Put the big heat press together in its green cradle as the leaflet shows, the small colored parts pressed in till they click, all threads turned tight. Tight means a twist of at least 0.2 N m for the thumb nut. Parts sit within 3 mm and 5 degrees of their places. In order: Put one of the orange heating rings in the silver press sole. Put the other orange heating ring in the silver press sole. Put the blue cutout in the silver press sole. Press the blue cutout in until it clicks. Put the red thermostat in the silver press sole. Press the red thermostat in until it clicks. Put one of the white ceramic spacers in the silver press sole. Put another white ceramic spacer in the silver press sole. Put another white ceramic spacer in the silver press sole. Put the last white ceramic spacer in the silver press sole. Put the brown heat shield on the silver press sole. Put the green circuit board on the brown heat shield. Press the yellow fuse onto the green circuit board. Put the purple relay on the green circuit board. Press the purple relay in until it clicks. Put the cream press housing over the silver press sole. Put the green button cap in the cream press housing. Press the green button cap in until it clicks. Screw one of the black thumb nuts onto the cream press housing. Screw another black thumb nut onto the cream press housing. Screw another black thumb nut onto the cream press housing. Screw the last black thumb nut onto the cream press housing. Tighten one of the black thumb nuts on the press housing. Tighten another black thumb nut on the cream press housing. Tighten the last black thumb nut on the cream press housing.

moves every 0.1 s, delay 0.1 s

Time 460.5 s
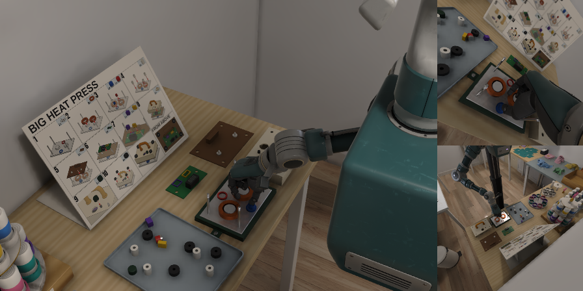C542 R514747475501600499413502550013t515525624i515564626m506543574r490540566l479539559e612674460

R501492499t500504500i500494500
R500490499t500504500i500494500
R500493498t500504500i501494500
Rt500504500i501494500
Rt500505500i501495499
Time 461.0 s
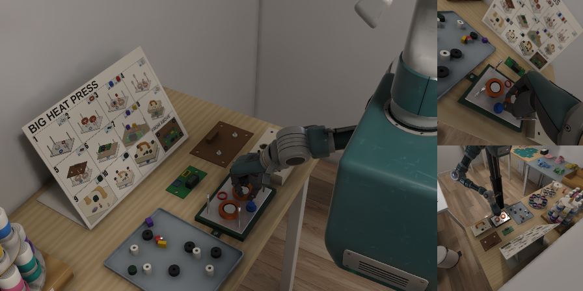C542 R514744475500600500414500550001t515533624i516554626m506543574r490540566l479539559e614672460

Rt500505500
Rt500505500
Rt500505500
Rt500505500
Rt500505500i500499500
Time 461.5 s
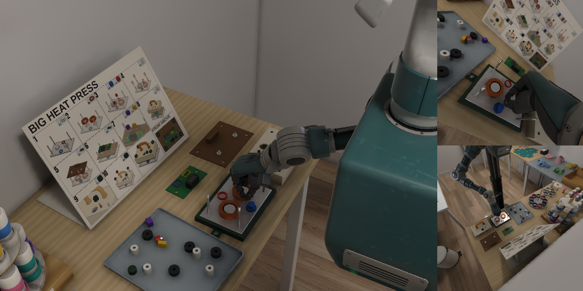C542 R514744475500600500414500550000t515539625i517552625m506543574r490540566l479539559e615672460

Rt500505498i500496499
Rt500505498i500494498m500500498r500500498l500500498
R500500499i501494498m500500497r500500497l500500497
Rm500500497r500500497
R500497499t500503499i500497499
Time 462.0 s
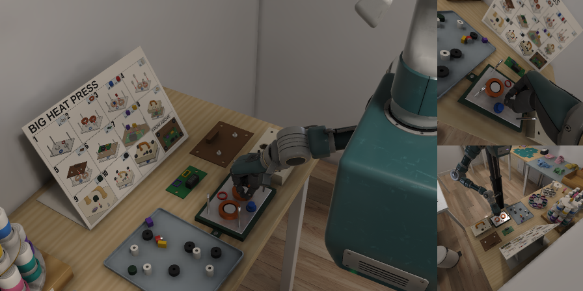C542 R514744475500600500414500550000t515540624i517551625m506543572r490540563l479539557e615672460

R500492498500499500500t500495500i499506501m500500501r500500501l500500501
R498482497500497500500t500486500i498516500m500500503r500500502l500500502
R494470495501494500500t500484500i498518500
R484465489501493500500r500500502l500500502
R472468482500492500500i500507500m500500501r500500502
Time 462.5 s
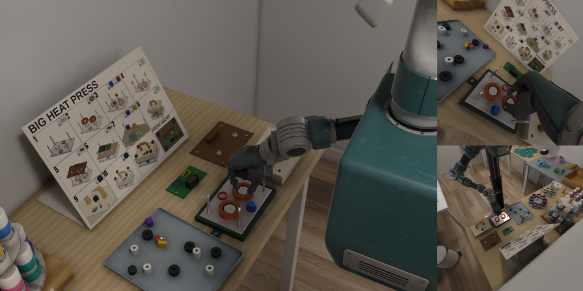C542 R511733473499600500410499544016t515525624i515568626m506543574r490540565l479539559e614668465

R461477475500491499500
R456487473500492499500
R454496471500493500500
R454502471500494500500
R454506470500494500500
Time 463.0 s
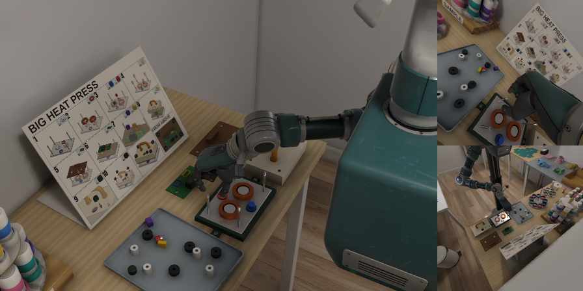C542 R489728460500600500405500532019t515523624i515571626m506543574r490540566l478539560e594679464

R455509471500494501500
R457513473500494501500e458516487
R460518475500494500500e461513487
R467522479500495500500e468510487
R477524484500496501500
